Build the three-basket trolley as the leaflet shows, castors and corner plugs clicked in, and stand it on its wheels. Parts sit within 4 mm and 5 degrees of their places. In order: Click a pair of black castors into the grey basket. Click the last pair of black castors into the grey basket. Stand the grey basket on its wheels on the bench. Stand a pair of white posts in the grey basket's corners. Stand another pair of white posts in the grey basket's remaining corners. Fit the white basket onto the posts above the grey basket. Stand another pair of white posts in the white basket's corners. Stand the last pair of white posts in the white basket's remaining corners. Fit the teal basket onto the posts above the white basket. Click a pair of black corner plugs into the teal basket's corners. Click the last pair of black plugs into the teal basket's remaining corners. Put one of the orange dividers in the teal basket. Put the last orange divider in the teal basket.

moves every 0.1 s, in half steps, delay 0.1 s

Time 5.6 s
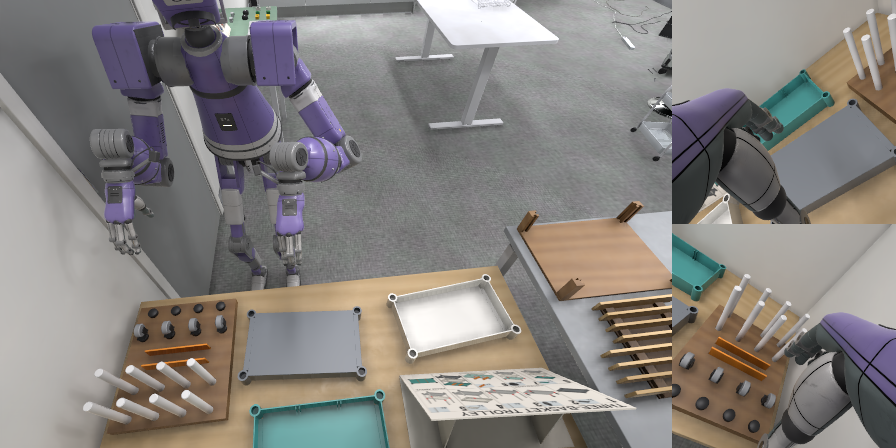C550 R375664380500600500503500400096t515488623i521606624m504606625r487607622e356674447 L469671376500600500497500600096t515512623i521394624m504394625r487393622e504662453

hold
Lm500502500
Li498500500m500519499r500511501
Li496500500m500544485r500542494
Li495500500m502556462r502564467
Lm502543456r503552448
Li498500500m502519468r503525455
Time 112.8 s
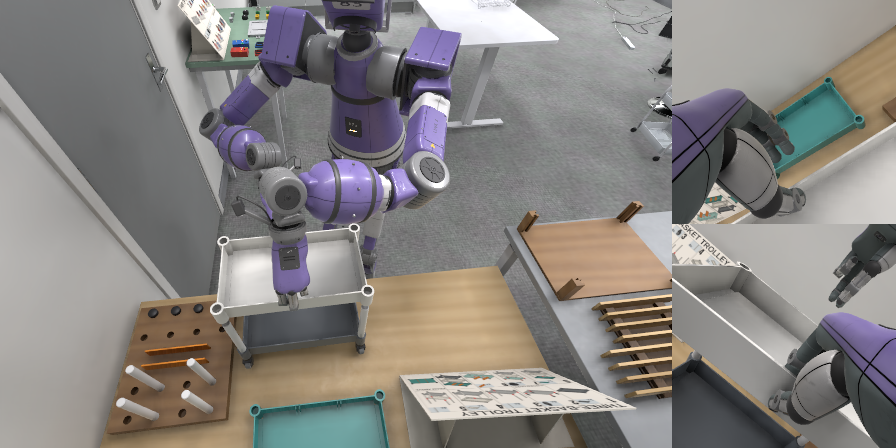C550 R470670377508596473530472409000t516540624i522553626m505551623r489548621e410648467 L475648332497598521488479597035t515479624i523428625m506428625r490460566e542615374

hold
hold
R500498500498500498500 L500528502t500498500i500503500m500503500
L499558504500502502500t500495500i500505500m500505500
L499574504i500505500
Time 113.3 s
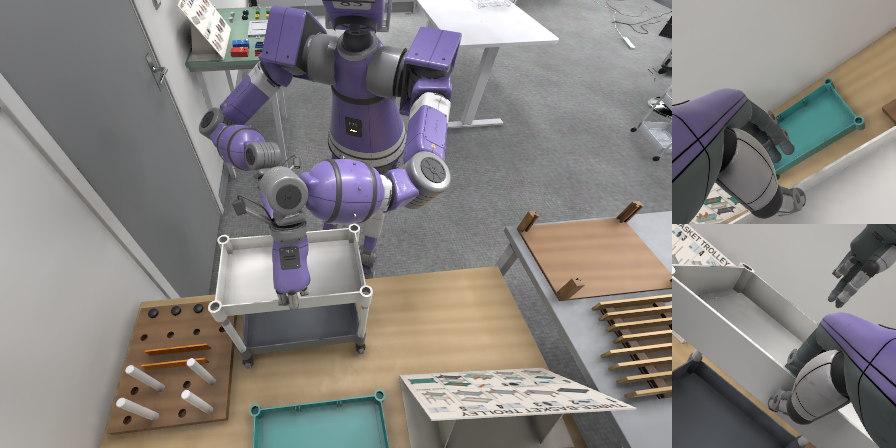C550 R469669377509596473530472409000t516540624i522553626m505551623r489548621e410647467 L475650332497598521488479597035t515478624i523429625m506428625r490460566e542616374

L500568500t500496500i500505500m500505500
R500496500 L500558500t500496500i500505500m500505500
L500546500t500496500i500505500m500505500
L500524500t500496500i500505500m500505500
L500512500t500496500i500505500m500505500
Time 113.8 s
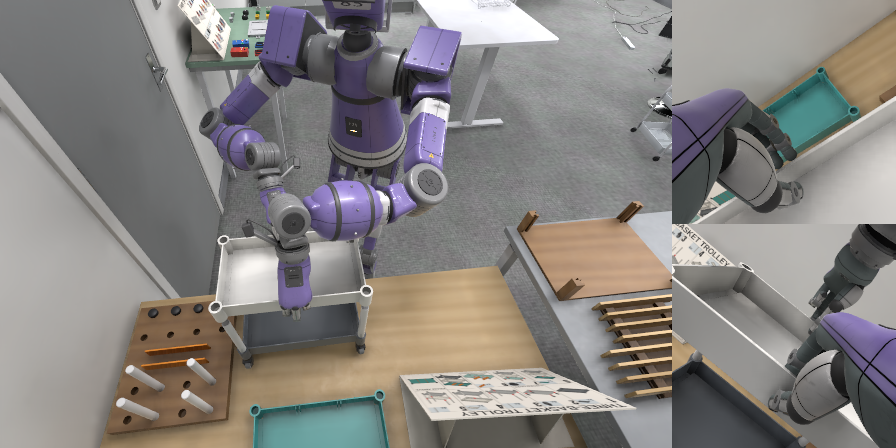C550 R469669377509596473530472409000t516540624i522553626m505551623r489548621e410647468 L475666332496598521489479597020t515472624i523437625m506436625r490460566e544624376

L500502500t500496500i500505500m500505500e504496497
Lt500496500i500506500m500505500e504494497
Lt500496500i500506500m500505500
Lt500496500i500506500m500505500
Lt500496500i500501499m500501500
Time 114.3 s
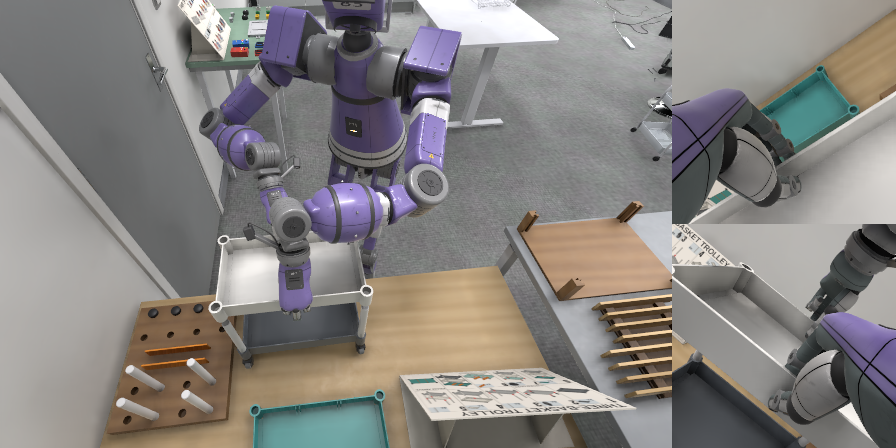C550 R469669377509596473530472409000t516540624i522553626m505551623r489548621e410647467 L475667332496598521489479597007t515466624i524444626m506443626r490460566e544624376

Lt499496500
Lt499496500m500499499
Lt500495500
Lm500501500
Lt502485494i498509497m500509496r500500498
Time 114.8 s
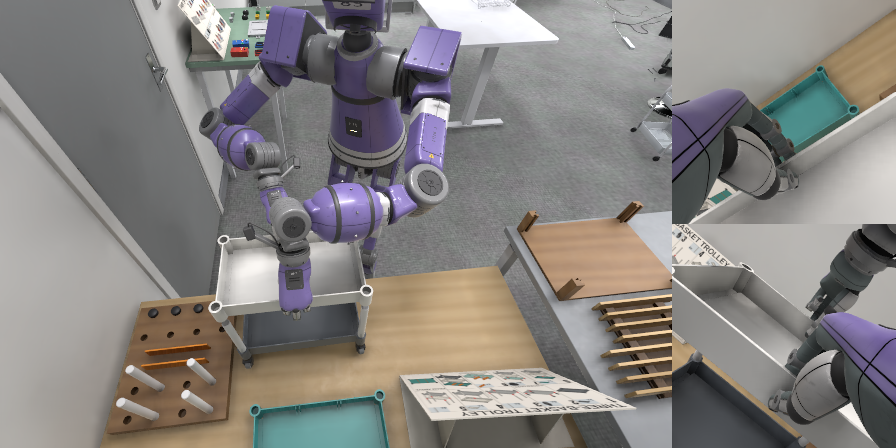C550 R469669377509596473530472409000t516540624i522553626m505551623r489548621e410647468 L475668332496598521489479597002t515461625i524444625m506443625r490460566e544624376

Lt504471484i496517493m499517491r500500497
Lt506461475i495522489m498522487
R500502500 L500504500m498520488r500500497
R500520498 L502520500500498500500m498520488r500500497
R502536498498498498500t501538479r500494496 L504536499
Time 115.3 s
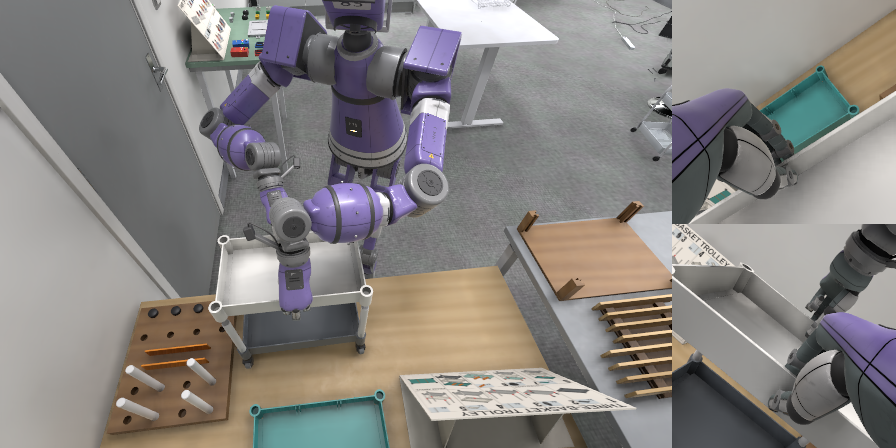C550 R469670377509596473530472409000t516540624i522553626m505551623r489548621e410648468 L475668332496598521489479597000t515458624i523446625m507445625r490460563e544624376

R502530498 L504530499r500500497
hold
L500500500500500500500r500499497
hold
hold
